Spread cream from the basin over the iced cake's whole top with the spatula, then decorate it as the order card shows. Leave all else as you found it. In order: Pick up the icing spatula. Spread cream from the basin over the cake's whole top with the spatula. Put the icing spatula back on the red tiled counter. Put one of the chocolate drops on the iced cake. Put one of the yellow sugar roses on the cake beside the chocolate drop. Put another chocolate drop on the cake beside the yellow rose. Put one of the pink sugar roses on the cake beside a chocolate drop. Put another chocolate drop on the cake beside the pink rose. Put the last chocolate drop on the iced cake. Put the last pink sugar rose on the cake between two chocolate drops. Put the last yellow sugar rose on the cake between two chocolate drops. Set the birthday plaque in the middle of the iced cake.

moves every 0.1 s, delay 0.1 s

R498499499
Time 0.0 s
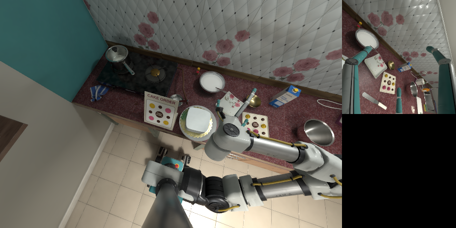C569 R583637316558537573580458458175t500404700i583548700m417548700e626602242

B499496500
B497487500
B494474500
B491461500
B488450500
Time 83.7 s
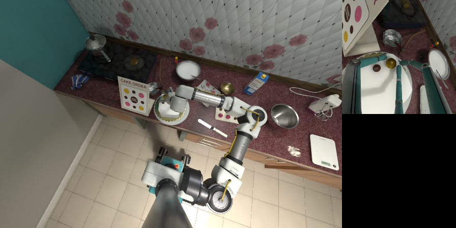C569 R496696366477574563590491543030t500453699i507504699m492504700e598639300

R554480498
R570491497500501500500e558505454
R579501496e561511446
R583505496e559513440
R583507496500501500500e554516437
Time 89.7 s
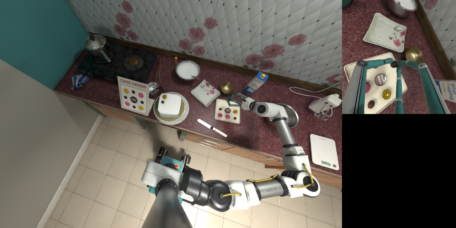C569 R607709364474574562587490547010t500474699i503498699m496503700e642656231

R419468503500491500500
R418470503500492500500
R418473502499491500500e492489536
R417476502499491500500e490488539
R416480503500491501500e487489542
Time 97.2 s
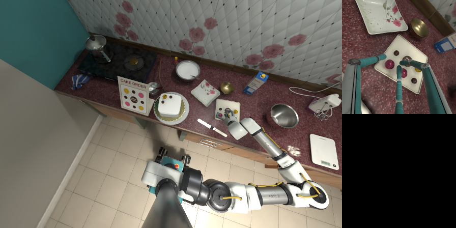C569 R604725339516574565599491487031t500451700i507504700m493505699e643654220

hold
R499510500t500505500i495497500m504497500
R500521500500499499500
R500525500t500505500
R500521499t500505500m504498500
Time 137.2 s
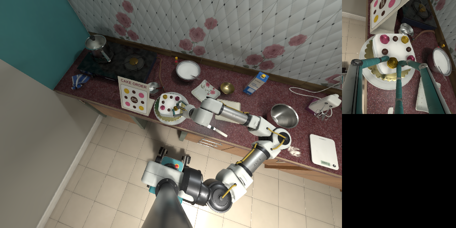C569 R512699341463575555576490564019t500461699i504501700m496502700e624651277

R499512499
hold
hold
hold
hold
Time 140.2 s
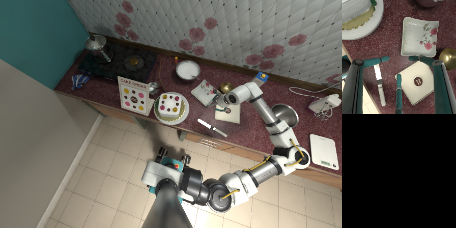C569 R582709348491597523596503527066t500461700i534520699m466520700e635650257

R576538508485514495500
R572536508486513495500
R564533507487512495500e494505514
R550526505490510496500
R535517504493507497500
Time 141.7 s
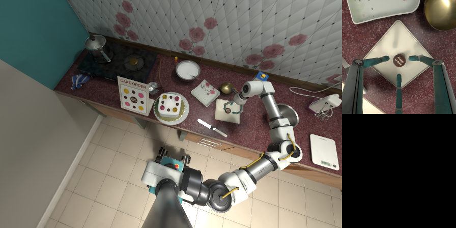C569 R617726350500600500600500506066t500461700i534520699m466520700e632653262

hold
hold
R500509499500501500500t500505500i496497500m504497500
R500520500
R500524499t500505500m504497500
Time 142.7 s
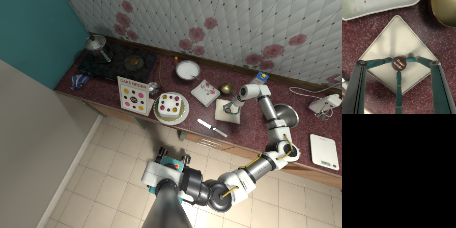C569 R617734350500600500600500505045t500472700i526515699m475515700e632656262

Rt500505500i496498500m504497500
Rt500500499i500499500m500499500
Rt500505499i495497499m506496498
Rt500509497i490494497m512493496
Rt500513497i486492496m516491495
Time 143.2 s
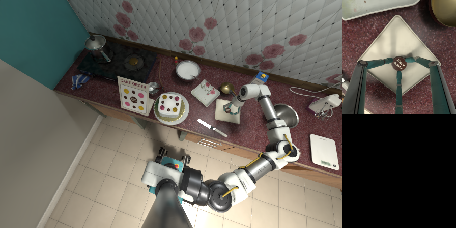C569 R617734350500600500600500505041t500474699i524514699m477514699e632656262

Rt500508498i491495497m510494497
Rt500506499i492496498m508494498
Rt500504500i494497499m507495499
R499495500t500506499i492496498m509494498
R499484500t500507498i491495497m510494497
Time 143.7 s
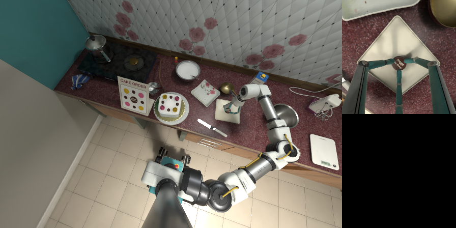C569 R617734350500600500600500505033t500478699i520512698m480512699e633656262

R494470500t500508498i489494497m512493496
R483455499t500507498i491495498m510494497
R466450499t500505499i493496499m508495498
R447453499i493496498
R434458500499499499500
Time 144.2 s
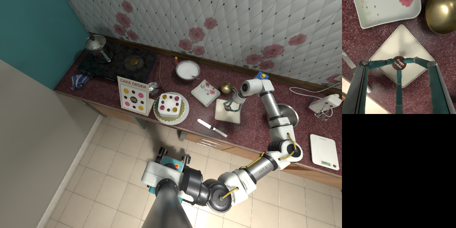C569 R609719350500600500600500505033t500478699i520512699m480512699e631650264

R426460500e485482524
R423462499499498500500
R421463499
R420465499
R420468499500499500500
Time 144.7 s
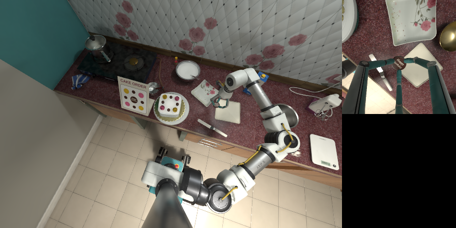C569 R578704351501600500600499507033t500478699i520511699m480512699e624643276

R419471499
R418475499500499500500
R416479499500498501500e460485537
R415483499
R415487499
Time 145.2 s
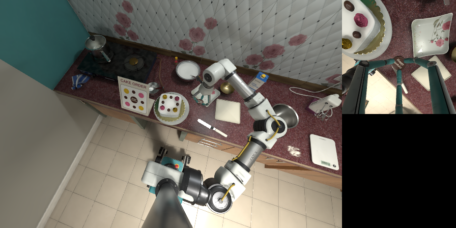C569 R546694351501600500600499509033t500478699i520511699m480512699e609637291

R414491499500499500500
R414493500500499500500
R414494499500498500500
R420499498
R431506498
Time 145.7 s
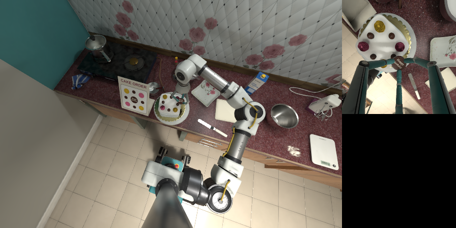C569 R512692351501600499599499510033t500478699i520511699m480512699e586634305

R449516499
R470524499
R486526499
R496522499
R498515499
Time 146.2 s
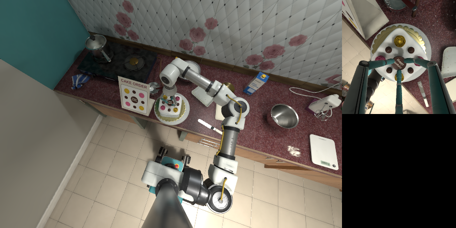C569 R499700350501600499599499511033t500478699i520511699m480512699e577638309

hold
hold
hold
hold
hold
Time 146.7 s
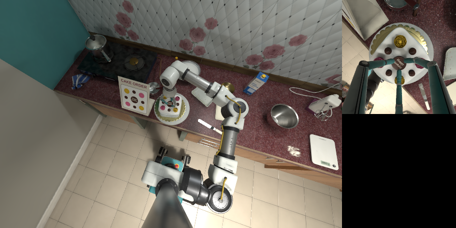C569 R499702350501600500599499511033t500478699i520511699m480512699e577639309

hold
Rt500504499i495497498m506496498
Rt500497500i501501499m500499499
Rt500490500i507504500m493503500
Rt500488501i509506501m491505500
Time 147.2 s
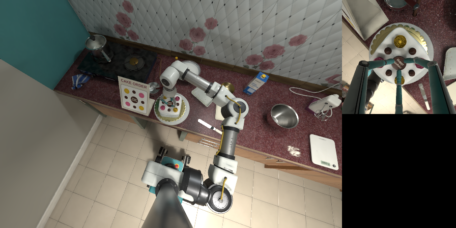C569 R499702350501600500599500511037t500475699i522512698m479512699e577639309

hold
hold
hold
hold
R499494499
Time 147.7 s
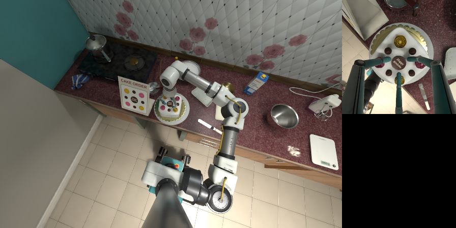C569 R499702350501600500599500511055t500466700i529517699m471517699e577639309

R499483499
R502469499501499500500
R507456497502499500500
R523455493506499501500
R545463487511498502500
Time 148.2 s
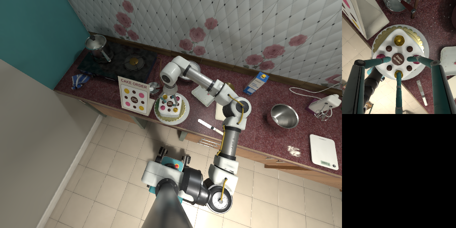C569 R502691350500600502599500512055t500466700i529517699m471517699e580633307

R564473482516496503500
R576480479519496503500
R580483477519495504500
R581485477519496503500e585508428
R580486477519496503500
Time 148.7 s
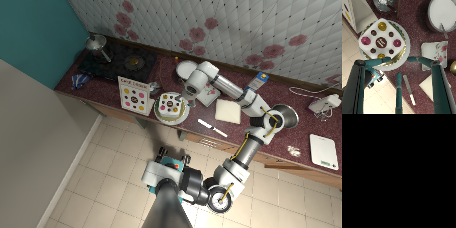C569 R531681344494596527598501517055t500466700i529517699m471517699e613632287

R579486477520496503500
R576486478519496503500
R570488480517496502500
R558489484514497502500
R544492488511498501500
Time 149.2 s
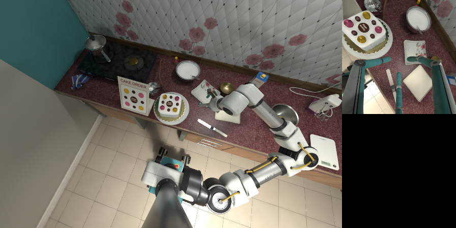C569 R560676338487585550597501523055t500466700i529517699m471517699e636640252

R528494492507498501500
hold
R504498498
R500499499
hold
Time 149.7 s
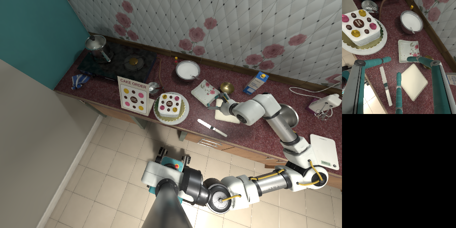C569 R567674336486582555597500525055t500466700i529517699m471517699e640643241

hold
hold
hold
hold
hold
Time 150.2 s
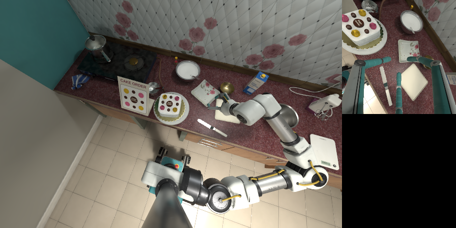C569 R567674336486582555597500525055t500466700i529517699m471517699e640643241

hold
hold
hold
hold
hold
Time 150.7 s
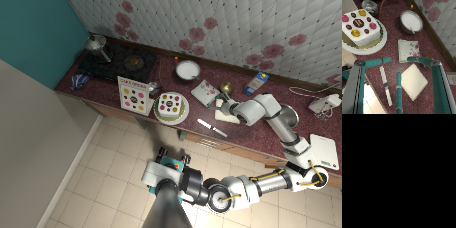C569 R568674336486582555597500525055t500466700i529517699m471517699e640643241

hold
hold
hold
hold
hold
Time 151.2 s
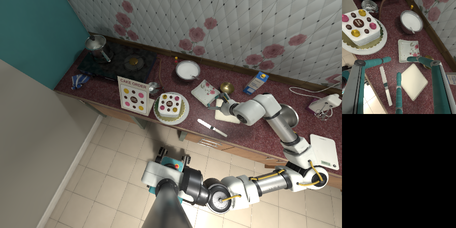C569 R568674336486582555597500525055t500466700i529517699m471517699e640643241

done
